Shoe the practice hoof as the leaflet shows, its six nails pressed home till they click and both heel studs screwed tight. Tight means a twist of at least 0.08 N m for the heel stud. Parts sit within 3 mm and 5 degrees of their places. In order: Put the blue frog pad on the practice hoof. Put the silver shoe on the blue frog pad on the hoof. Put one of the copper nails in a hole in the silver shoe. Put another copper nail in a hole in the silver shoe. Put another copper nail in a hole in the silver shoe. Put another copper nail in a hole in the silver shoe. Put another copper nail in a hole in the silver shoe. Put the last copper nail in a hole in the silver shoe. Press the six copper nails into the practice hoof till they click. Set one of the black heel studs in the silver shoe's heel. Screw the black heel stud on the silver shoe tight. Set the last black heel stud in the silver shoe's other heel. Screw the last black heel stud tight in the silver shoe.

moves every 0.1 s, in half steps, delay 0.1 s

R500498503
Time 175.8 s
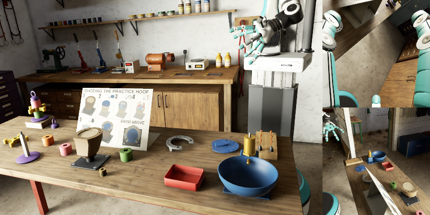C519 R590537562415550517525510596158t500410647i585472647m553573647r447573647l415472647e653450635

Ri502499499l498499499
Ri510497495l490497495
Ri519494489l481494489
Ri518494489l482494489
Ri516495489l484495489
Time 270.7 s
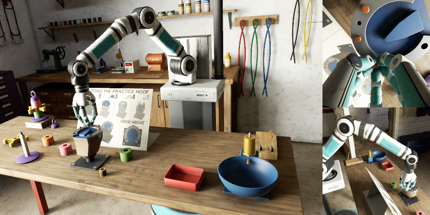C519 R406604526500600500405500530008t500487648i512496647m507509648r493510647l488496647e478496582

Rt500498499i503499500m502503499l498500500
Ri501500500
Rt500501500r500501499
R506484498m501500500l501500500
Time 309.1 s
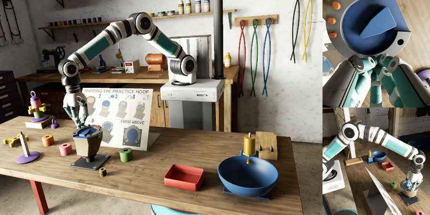C519 R397603520500600500405500530000t500490648i511497650m500501648r492509649l490497651e473502578

R501518502t500506497m500499499r505491495
Rt500506497
Rt500505497i491504495l510504495
Rm500500499r505492495
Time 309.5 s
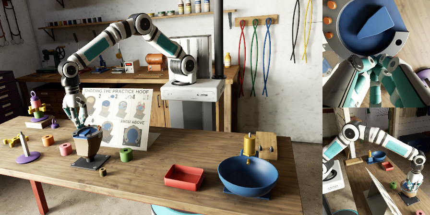C519 R396603520499600500405499530000t500489648i511497650m499501647r491509649l489496651e472503578

R504512502
R506494501i492503495m501501500l510503495
R514472500500494500500t500504497i492503495m501500500r504492495l509503495
R545458497496480505500
R576458497491464511500i492502495m500499499
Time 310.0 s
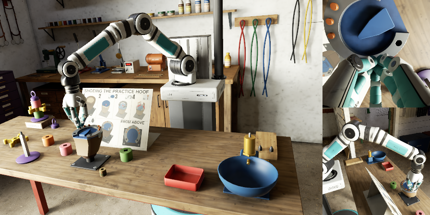C519 R397601520500600500404500529001t500490647i512498649m501502647r491509649l490497651e473502578

R594468494485456520500t500498499i497501497m504505502r500496496l503501497
R597476492481454528500t500489500i507498498m511513502r494504498l493498498
R606482490477450533500t500485500i512496498m516520502r491508498l484495499
R616484491477444536500m513516499l487496498
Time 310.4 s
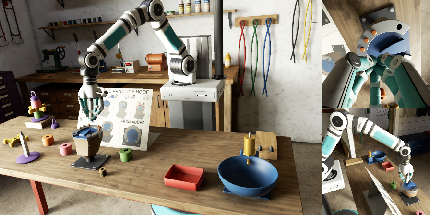C519 R415594518486598488401486499007t500486646i514497648m503505647r489510647l489496650e491487587

R625484489483438534500t500495500m507509499r496506500l492497498
R628486487494436526500i502499500m502503499r500503500l498499498
R627488488504434519500t500501500l500500499
R626490486509432516500t500502500m499499500r502501500
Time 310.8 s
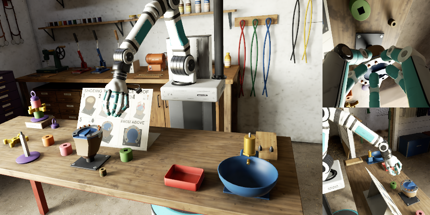C519 R441591514473590467417460460034t500475646i523494647m515520646r483517646l477492647e511477601

R627492485509432516500i499500500
R627492485509432516500r502500500l501501500
R627494485509430516500t500501500m499499500
R627496485507428517500i499500500
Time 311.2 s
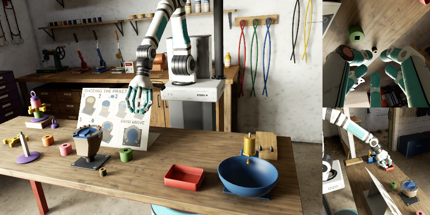C519 R469589511479589460454455424031t500477646i523494647m514519646r485518646l478492647e520475611

R627496485506426518500
R627498485506426518500
R626500484506426518500t500501500i499500500m499499500r501500500l501500500
R626502484506426518500
